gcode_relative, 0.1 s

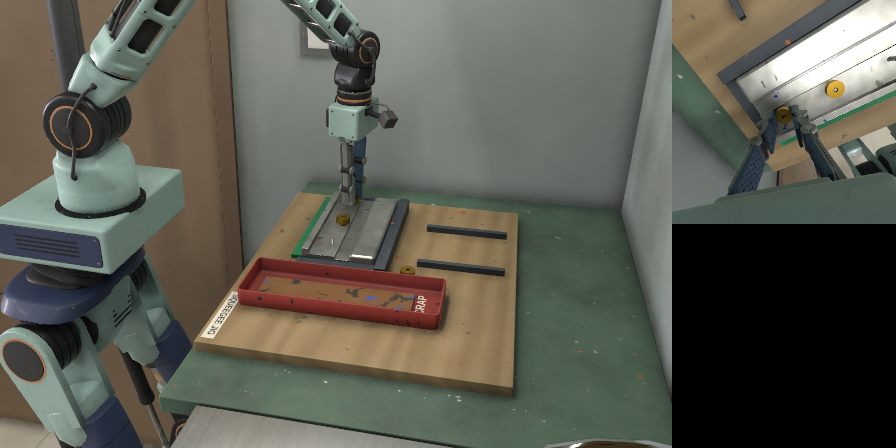R 405 271 78, -1 1 -100, -20 -98 -1, 25. Base. Camera 715 -982 644, -24 86 -44, 96 26 0

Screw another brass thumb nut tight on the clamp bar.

G91 G1 X0.0 Y0.0 Z0.0 A0.0 B-0.2 C-12.6 S15.3
